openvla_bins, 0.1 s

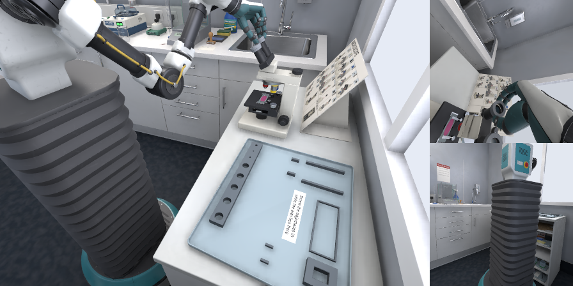R 155 -370 783, 53 76 37, 58 -65 50, 26, tips 15 26 124, 23 68 125, 6 67 125, -10 42 56, -22 42 51. Base. Camera 1382, -3 -76 -65

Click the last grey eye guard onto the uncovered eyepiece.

129 129 128 128 128 128 31 127 128 128 128 128 128 128 128 128 128 128 128 128 128 128 128 128 128
